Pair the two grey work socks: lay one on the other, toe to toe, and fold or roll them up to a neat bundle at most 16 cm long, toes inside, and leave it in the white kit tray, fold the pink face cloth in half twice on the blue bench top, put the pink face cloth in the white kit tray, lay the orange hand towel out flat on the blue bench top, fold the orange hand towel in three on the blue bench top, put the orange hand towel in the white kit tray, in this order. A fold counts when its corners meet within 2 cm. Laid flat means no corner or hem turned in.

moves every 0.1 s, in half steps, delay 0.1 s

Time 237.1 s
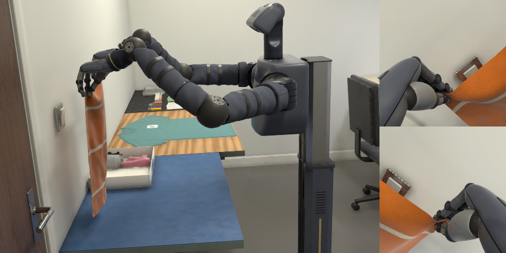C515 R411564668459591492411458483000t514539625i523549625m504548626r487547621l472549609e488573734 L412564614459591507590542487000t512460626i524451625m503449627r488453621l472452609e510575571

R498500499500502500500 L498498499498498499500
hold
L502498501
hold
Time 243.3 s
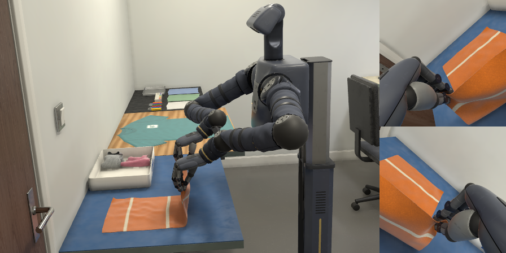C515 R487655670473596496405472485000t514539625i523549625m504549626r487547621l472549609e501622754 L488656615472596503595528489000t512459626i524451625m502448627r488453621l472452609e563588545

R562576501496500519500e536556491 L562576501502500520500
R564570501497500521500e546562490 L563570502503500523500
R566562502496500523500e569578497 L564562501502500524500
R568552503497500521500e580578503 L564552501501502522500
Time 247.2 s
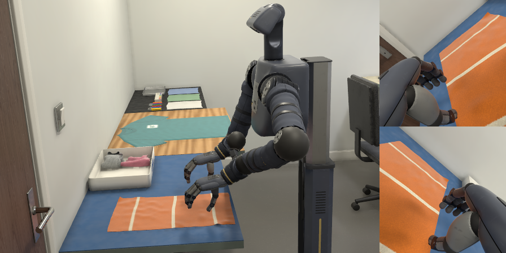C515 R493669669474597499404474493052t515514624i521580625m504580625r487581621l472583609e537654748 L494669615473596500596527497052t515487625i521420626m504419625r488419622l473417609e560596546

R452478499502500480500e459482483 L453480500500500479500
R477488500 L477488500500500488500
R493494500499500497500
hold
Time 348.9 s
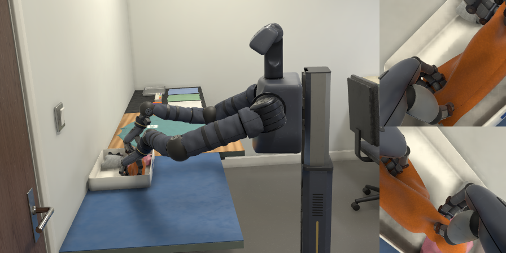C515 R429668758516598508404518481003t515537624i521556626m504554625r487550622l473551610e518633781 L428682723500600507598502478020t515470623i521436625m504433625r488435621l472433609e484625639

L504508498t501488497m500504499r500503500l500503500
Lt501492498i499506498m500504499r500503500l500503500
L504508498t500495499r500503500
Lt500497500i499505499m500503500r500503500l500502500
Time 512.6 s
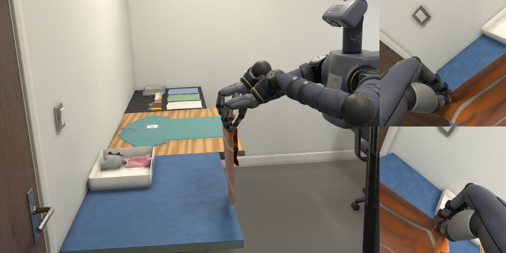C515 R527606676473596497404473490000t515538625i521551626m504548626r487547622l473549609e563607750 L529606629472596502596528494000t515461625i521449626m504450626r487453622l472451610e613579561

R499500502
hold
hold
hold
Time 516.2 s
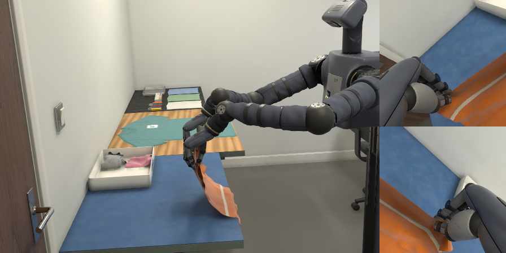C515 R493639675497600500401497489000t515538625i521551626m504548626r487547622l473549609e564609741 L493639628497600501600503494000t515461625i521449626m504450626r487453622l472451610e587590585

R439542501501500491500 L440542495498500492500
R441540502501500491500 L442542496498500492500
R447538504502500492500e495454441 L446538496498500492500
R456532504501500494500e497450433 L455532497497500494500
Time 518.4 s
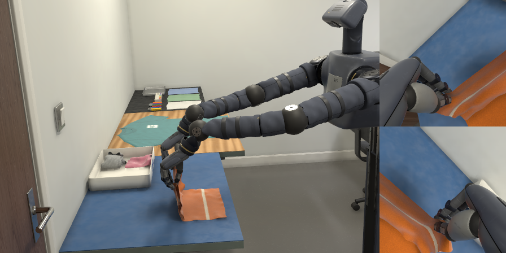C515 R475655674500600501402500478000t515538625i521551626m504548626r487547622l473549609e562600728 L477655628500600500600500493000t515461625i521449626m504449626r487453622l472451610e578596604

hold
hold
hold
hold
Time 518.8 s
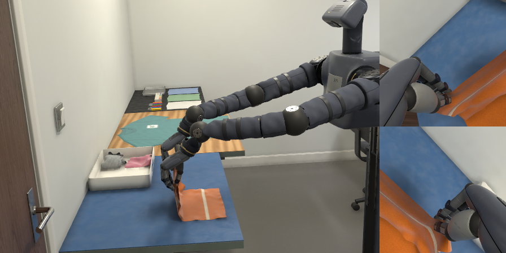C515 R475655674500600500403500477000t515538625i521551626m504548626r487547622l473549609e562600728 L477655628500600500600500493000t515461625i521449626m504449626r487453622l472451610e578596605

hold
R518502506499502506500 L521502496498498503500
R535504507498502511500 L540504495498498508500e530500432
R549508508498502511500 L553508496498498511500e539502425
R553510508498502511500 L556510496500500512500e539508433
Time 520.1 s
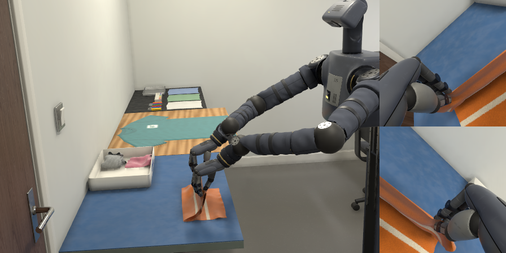C515 R501664675477597496405476482000t515538625i521551626m504548626r487547622l473549609e570619757 L503664628477597501597523494000t515461625i521449626m504450626r487453622l472451610e601606576

R522516506 L523516497
hold
L500502496499500502500
hold
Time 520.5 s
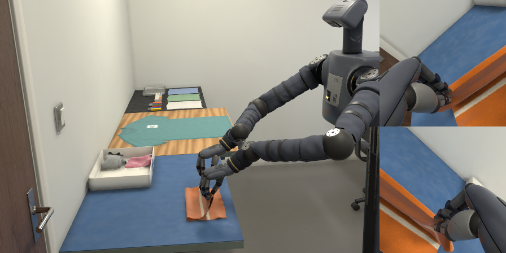C515 R505666675473596495406472483000t515538625i521551626m504548626r487547622l473549609e571621758 L507666628473596501596527494000t515461625i521449626m504450626r487453622l472451610e604608575

L500500496500500500500
hold
hold
hold
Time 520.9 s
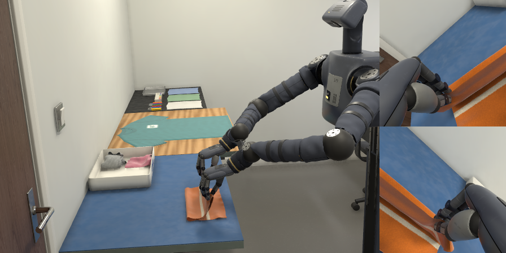C515 R505666675473596495405472483000t515538625i521551626m504548626r487547622l473549609e571621758 L507666628472596501596528494000t515461625i521449626m504450626r487453622l472451610e604608574

hold
R500502504501500503500 L502502497
R505506503502502508500 L506506497499500506500
R511510504504504514500 L514510496499500513500
R521514503504506521500 L521516496501500519500
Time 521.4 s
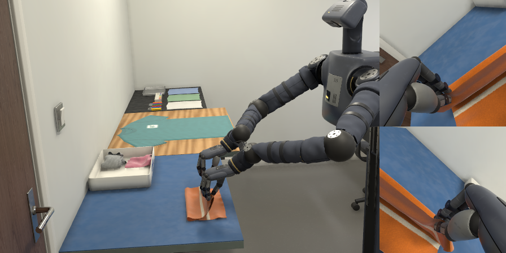C515 R506667675468595496407467484000t515538625i521551626m504548626r487547622l473549609e572623758 L509667629468595501595532494000t515461625i521449626m504450626r487453622l472451610e606610574

R527520502505508526500 L526520495502500524500
R529524503506510529500 L528524496502500529500e548544493
R527524502506510529500 L528526496502500529500
R524528502506510529500 L525530496502500529500
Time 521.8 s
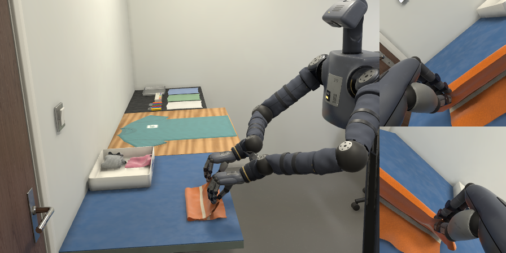C515 R512671675449586502414450488000t515538625i521551626m504548626r487547622l473549609e577630756 L514671629450587503587550494000t515461625i521449626m504449626r487453622l472451610e616620573

R521530503507510527500 L523532497501500526500
R517528503507508523500 L518528497501498522500
R511522502504506516500e508512482 L512520495500498516500
R505512503504504509500 L506512497499500509500
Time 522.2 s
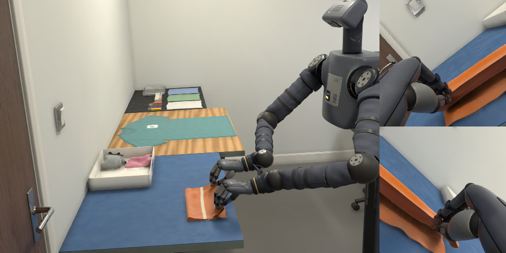C515 R515676675436576509423437490000t515538625i521551626m504548626r487547622l473549609e581635751 L517677629437578504578563495000t515461625i521449626m504449626r487453622l472451610e624629575

hold
hold
R498502503500500500500
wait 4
R499500506t502519493i499489496m500495497r500501500l499501500 Lt502481493i499511496m500505497r500499500l500499500
Rt501508496i500500499m500504499r500508500l498508501 Lt501493496i500501499m500497499r499492501l499492501
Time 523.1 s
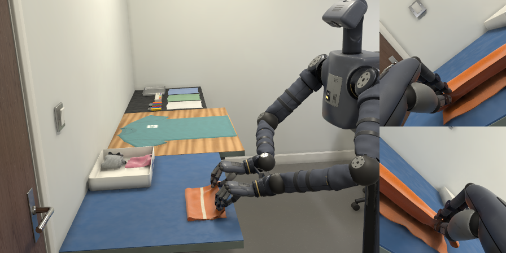C515 R515677675435575509424436490000t515538625i521551626m504548626r487547622l473549609e581635751 L517677629436577504577564495000t515461625i521449626m504449626r487453622l472451610e625630575

Rt501492499i500513500m500516500r500518501l498516501 Lt501509499i500487500m500488500r500484501l498480501
Rt500484500i500519500m500520501r500519500l500519500 Lt500517499i500481500m500484500r500482500l500481500
Rt500482500i500520499m500515499r501513500l501515499 Lt500519500i499480499m500488500r501482500l501484499
Rt500489500i500513499m500510499r501508499l501507499 Lt500512500i500488499m500489500r500489499
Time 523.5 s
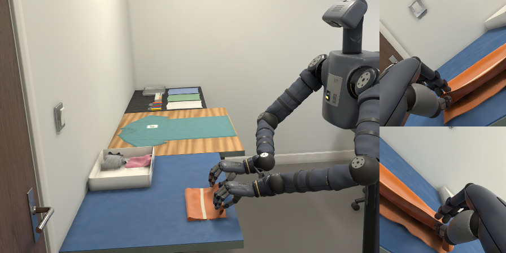C515 R515677676435575510424436490020t515529625i521564626m504564626r487564622l471566610e581635751 L517677628436577503577564495019t515471624i521436626m504437626r487436622l471432610e625630575

Ri500504499r500506499l501506499 Lt500504500l501495499
Lm500495500
Ri500499500r500503500 Li500501500
Rl500501500
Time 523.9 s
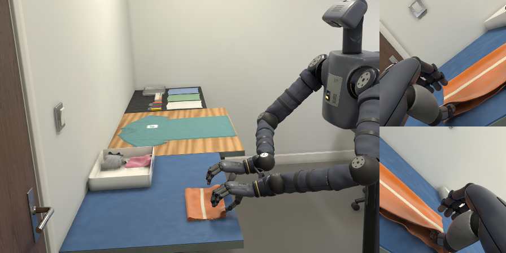C515 R515677676435575510424436490034t515522624i521571625m504571625r488572621l473574609e581635751 L517677628436577504577564495035t515478624i521429625m504429625r487428622l473426609e625630575

hold
hold
R509500508496498500500 L508500502
R519500516490496501500 L518500506502500501500
R524498519487494502500 L523496504501498503500
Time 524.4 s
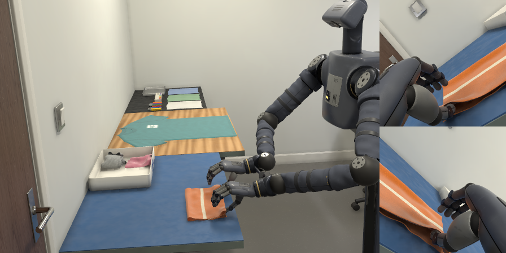C515 R517677677435575506424435491034t515522624i521571625m504571625r488572621l472574609e582636754 L519677629436577504576564495034t515478624i521429625m504429625r487428622l473426609e626630575

R527496518487494502500 L522494501502496504500
R525496517487494502500 L521494500501496505500
R521498515489494503500 L520496502500496504500
R511500509 L511498502
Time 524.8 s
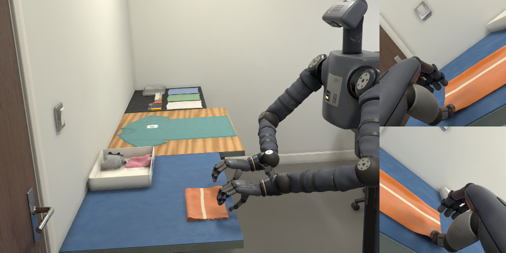C515 R522676681433574496426433494034t515522624i521571625m504571625r488572621l472574609e584637762 L524676629433574502574567498034t515478624i521429625m504429625r487428622l473426609e630631574

hold
R500498500 L500500500
hold
hold
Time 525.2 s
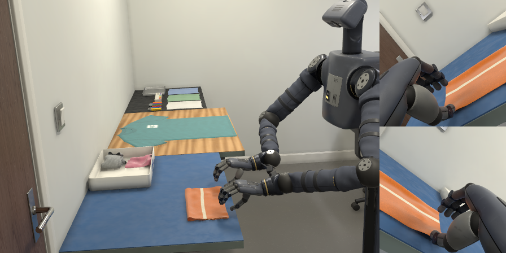C515 R523676681433574495426433494034t515522624i521571625m504571625r488572621l472574609e585637763 L524676629433574502574567498034t515478624i521429625m504429625r487428622l473426609e630631574

hold
R499500502500500493500t500496500i500504500m500504500r500504500l500504500 L500498500500500493500t500503500i500496500m500496500r500496500l500496500
R497498501500500484500 L497496498500500484500
R495494501501500475500m500504500e485480505 L495494497499500474500t500503500i500496500e470466485
R495494501501500466500 L494494499499500467500
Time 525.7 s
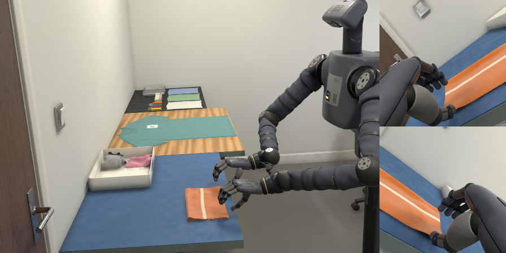C515 R522676681439579495421439494041t515519624i521574625m504574625r488575622l472577609e583635764 L524676629440580502580560498040t515480624i521426625m504425625r487425622l472422609e627627572

R494494503502500464500 L493494500500500465500
R495494501502500464500 L494496499500500465500
R493498500502500464500 L494496499498500464500
R491500499502500464500e476476493 L491500499499500462500
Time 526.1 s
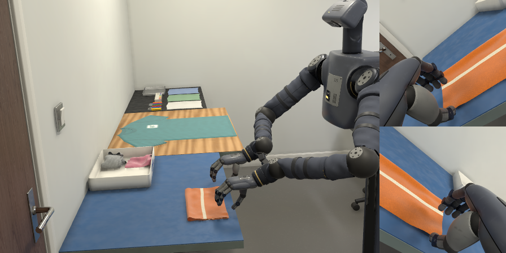C515 R522675682463593497407463494042t515518624i521575625m504576625r488576622l472578609e579630764 L523675628462593501593538498042t515481624i521425625m504425625r487424622l472422609e618619571

R488504500503500463500 L490504501499500462500
R488506500503500463500 L490506501499500462500
R491506499501500466500 L490506501500500465500e453468517
R491506499501500470500 L491506499499500469500
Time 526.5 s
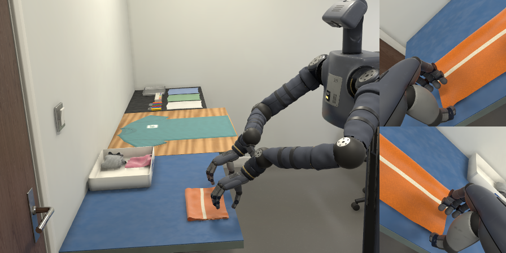C515 R521677682490599499401490493042t515518624i521575625m504576625r488576622l472578609e575626761 L522677628490599500599510497042t515481624i521425625m504425625r487424622l472422609e607612573

R494510499501500478500 L495510501500500477500
R496516500501500487500 L497516501499500486500
R498522499500500493500 L497522501500500493500
R500522500 L500524500
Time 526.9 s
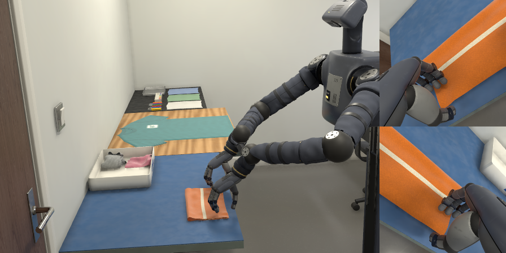C515 R520680681505600500400505493042t515518624i521575625m504576625r488576622l472578609e574625758 L521679628505600500600495497042t515481624i521425625m504425625r487424622l472422609e603611577

R502514501 L502516501
hold
hold
R500502500
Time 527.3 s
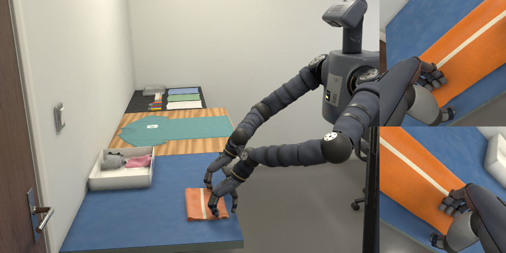C515 R520682681505600500400505493042t515518624i521575625m504576625r488576622l472578609e574626758 L521682628505600500600495497042t515481624i521425625m504425625r487424622l472422609e603612577

L500502500
R500504500 L500504500
R502504501 L500504500
R502504501 L502504501
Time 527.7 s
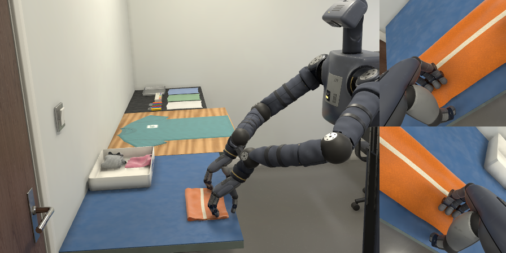C515 R520682681505600500400505493042t515518624i521575625m504575625r488576622l472578609e574626758 L521682628505600500600495497041t515481624i521425625m504425625r487424622l472422609e603612577

R500506500 L502506501
Rm501500501
L501506498
hold
Ri500501500 Lm501499500
hold
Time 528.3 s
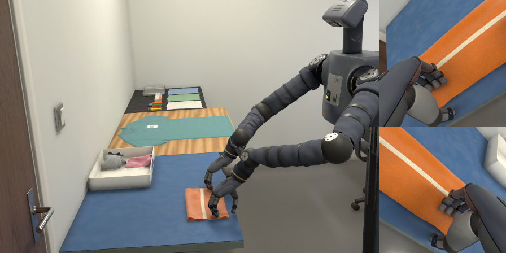C515 R520683681504600500400504493042t515518624i521575625m504575625r488576622l472578609e575626758 L521683628505600500600495497041t515481624i521425625m504425625r487424622l472422609e603612577

R502506501m500501501 L503506499
R513506501500498500500 L513506501500500500500m500499501
R525506501501498503500 L525506501501500503500
R530506501501500505500 L531506499500500504500
R527508502500500507500 L529508498500498507500
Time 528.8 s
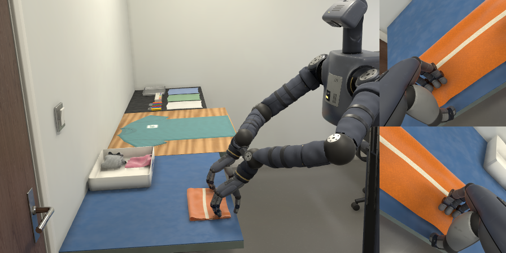C515 R524683682501600500400501492043t515518624i521576625m504576625r488576622l472578609e576628760 L525683629502600500600498497042t515482624i521424625m504424625r487424622l472422609e606613575

R522510501499500513500m499500501 L523510500501498514500
R518512501499500522500 L519512499500500523500
R520514502497500529500 L519514499502500529500m499501501
R520516502498500531500 L521516500502500532500
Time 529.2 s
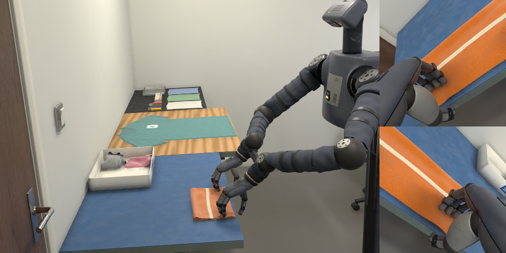C515 R527684682485599499402485492044t515518624i521576625m504577626r488576622l472578609e580632763 L529684629485599500599515497043t515482624i521424625m504423626r487424622l472422609e614617572

R520516502497500533500e523522509 L521516500501500533500
R518516501496500535500m500497499e522522506 L519516499500500535500m500503500
R516516500496500535500e524524502 L517518498500500535500m500504499
R516516500499500534500m501496499 L516516500502500536500e548538509
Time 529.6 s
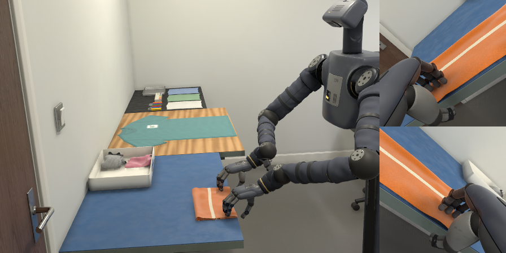C515 R530686682459591497409459493044t515518624i521576625m503578626r488576622l472578609e585637764 L531686629459591501591541497043t515482624i521424625m503422626r487424622l472422609e626625571

R515514502499500534500m501496499 L516516500502500536500m501505499
R515514502496500535500m501496499 L514516499502498536500
R513514501496500535500m500496499 L512516500501498533500m501504499
R512514500496500535500 L511514502501500533500m500504499
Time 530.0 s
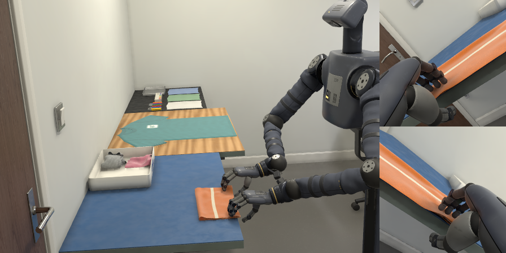C515 R532688682437577495423437493043t515518624i521576625m504576625r488576622l472578609e590641763 L533688629436577501577564498043t515482624i521424625m504423626r487424622l472422609e635634575

R509514501498500536500 L512516500502500536500m500505499
R509514501498500536500m500496499e515518474 L510516499502500536500
R509512501496500535500i500499500e511516469 L509514501500500535500
R507512500496500535500 L508514502500500535500
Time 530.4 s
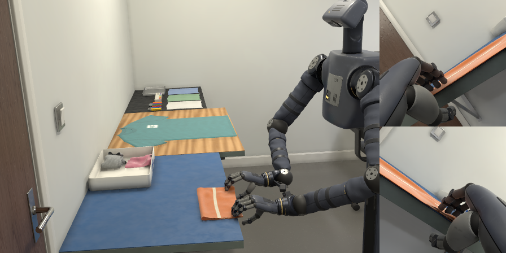C515 R533689682419558494443418495043t515518624i521576625m504576625r488576622l472578609e594645758 L535690629418557502557582499042t515482624i521424625m504424625r487424622l472422609e638640581

R507512500498500536500m500496500 L506514501502500536500
R507510500497500533500 L506514501501500533500
R504510500497500529500 L504512500501500526500
R503508499498500520500 L503510502501500519500
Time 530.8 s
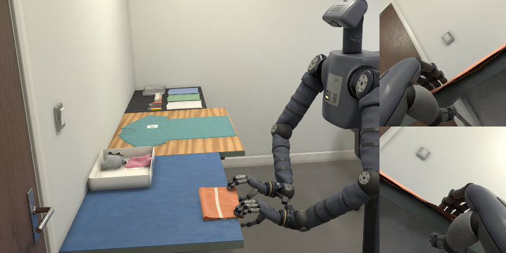C515 R534691682407536493464407497043t515518624i521575625m504576626r488576622l472578609e598649750 L536691629407536502536593499043t515482624i521424625m504424626r487424622l472422609e636645589

R501504498498500511500 L502506501500500512500i500501500m500505499
R500502500
hold
hold
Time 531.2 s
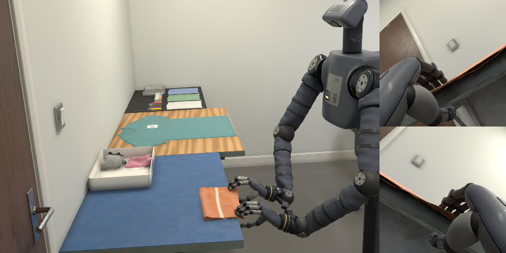C515 R534691682405531492469405497043t515518624i521575625m504575626r488576622l472578609e598649747 L536691629405531502531595499042t515482624i521424626m504424626r487424622l472422609e635647591

R500498500t500504500i500496500m500493499r500496500l500495500 L500500500t500496500i500505500m500503499r500504500l500505500
R497496501r500495500l500494500 L499498502t500495500m500501500r500505500l500506500
R496496500t500504500i500495500r500495500l500494500 L497496501i500506500r500505500
R497496501t500504500i500495500m500494500r500495500l500495500 L498496499t500496500i500506500r500505500l500505500
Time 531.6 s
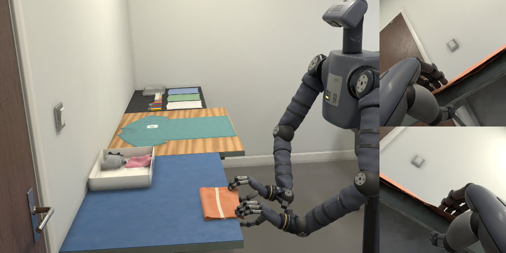C515 R534690682405531492469405497036t515521624i521572625m504572626r488572622l472573609e598649748 L536691629405531502531595499037t515478624i521427626m504425625r487427622l472427609e635646591

R497494501r500495500l500495500 L498496499t500496500i500506500r500505500l500505500
R497494501t500504500i500495500m500494500r500495500l500495500 L497494501t500496500i500507500r500505500l500505500
R498496499t500504500i500495500m500494499r500495500l500495500 L498494499t500496500i500508499r500505500l500505500
R500496500t500504500i500495500m500494499r500495500l500495500 L498496499t500496500i500508499r500506500l500505500
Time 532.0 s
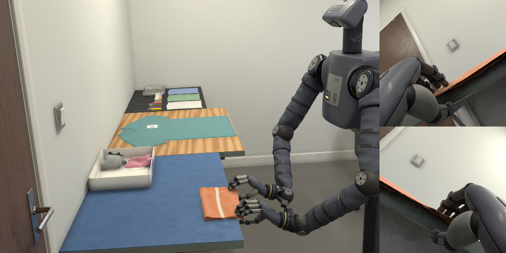C515 R534689682405531492469405497027t515525624i521567625m504567626r488566622l472567609e598649749 L535689629405531502531595499029t515473624i521433626m504425626r487433622l472433609e635646590

R500494500t500504500i500495500m500494499r500495500l500495500 L500496500t500496500i500508499r500506500l500505500
R500494500t499504500i500494500m500494500r500495500l500495500 L500494500t500496500r500506500l500505500
R500494500t499504500i500495500m500495500r500495500l500495500 L502496501t500496500i500506500r500506500l500505500
R500494500t500504500i500494500m500494500r500495500l500495500 L502496501t500496500i500506500r500506500l500505500
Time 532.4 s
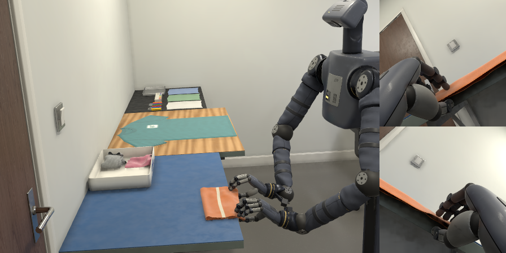C515 R534688682405531492469405497018t515529624i521561626m504562626r488561622l472561609e597648750 L535688629405531502531595499022t515469624i521439626m504425626r487439622l472439609e635646589

R500494500t500504500i500494500m500493499r500495500l500495500 L500494500t500496500i500506500r501506500l500505500
R500494500t500504500i500494500m500494499r500495500l500495500 L500492500t500496500i500507500r501507499l500505500
R500492500t500504500i500494499m500494499r500495500l501495500 L500492500t500495500i500507499r500506499l500505500
R500492500t500505500i500493499m500494500r500495500l501495500 L500494500t500495500i500508499r500506500l501505500
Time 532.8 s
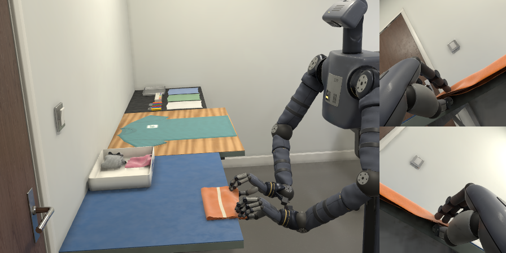C515 R534686682405531492469405497006t515534624i521555626m504556625r488555622l472555609e597648750 L536686629405531502531595499015t516465625i522445626m504425626r488447622l472445609e636645588

Rt500505500i500494499m500495500r500495500l500495500 L500496500t499494500i499508498r500505500l501505500
Rt500505500i500495499m500495500r500495500l500496500 Lt499493499i499507498r500504500
Rt500507499i500495498m500494499 Lt500492499i499504499l500503500
Ri499496499m500498499 Lt500492498i499506498m500502499r500493500l499497500
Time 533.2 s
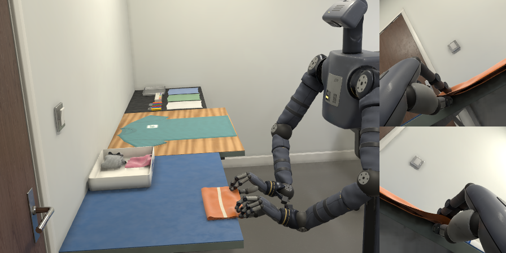C515 R534685682405531492469405497001t515535625i522551626m503551626r488548622l472549609e597648751 L536686629405531502531595499012t515463626i521447626m504425626r487452622l473450609e636645588

Rt501514496i499492498m501496498 Lt501486496i499509497m500503499l500492500
Rt502520493i498488496m501494497 Lt502481493i499514495m500505499
Rt502522492i498487495m501493497 Lt502479491i498515494m500504499
Lm500503499
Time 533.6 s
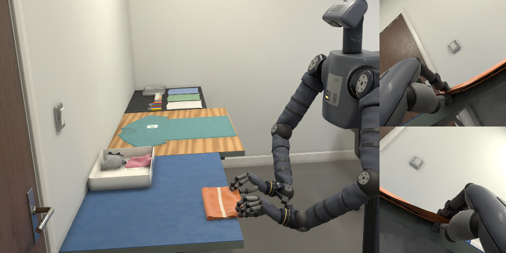C515 R534685682405531492469405497000t515536625i521551626m504551626r488548622l472549609e597648751 L536686629405531502531595499008t516461625i522446627m504429624r487445622l473443609e636645588

Lt501480492
Lm500501500
Li500517494
hold
R500498500501500498500t503524491i499486495m501493496 L498498499501500498500t504479492i500518493m500501500
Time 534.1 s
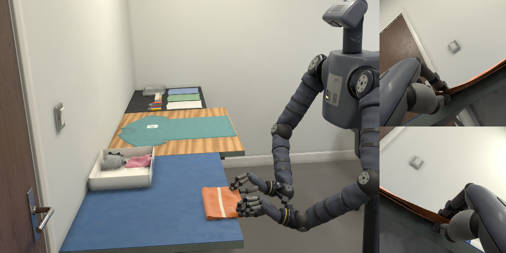C515 R534685682405531492469405497000t515536625i520551626m504550626r488548622l472549609e597648751 L536686629405531502531595499006t514460625i520445627m504431624r487445622l473443609e636645588

R500494500500500496500 L498494499500500496500
R498490499500500496500t503525490 L500492500499500495500t503478491
R500490500500500496500m500493496 L500492500500500496500
R500490500 L500490500500500496500i500519493
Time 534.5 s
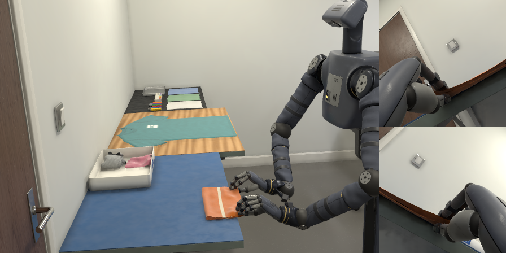C515 R534684682406534493466406497000t514536625i519551625m504550626r488548622l472549609e596647753 L536684629406534502534594500005t513458624i519445627m504432624r487445622l473443609e637644586

R500490500500500496500 L500490500
R500492500 L500492500499500497500l500501500
L502496501r500501500
hold
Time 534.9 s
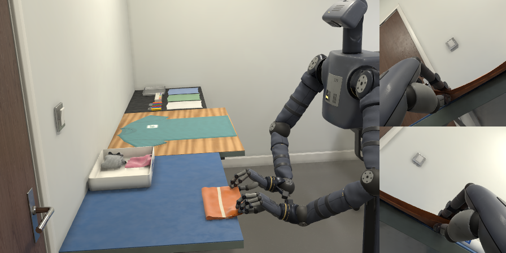C515 R534682682407536493464407497000t514536625i519551625m504550626r488548622l472549609e595647755 L536683629407536502536593499005t514459624i521446627m504432624r487445622l473443609e638643584

hold
hold
R497488501500500493500e487490511 L496486500500500493500
R493474500502500485500 L491472499500500484500
R488460500502500476500 L488458497500500477500
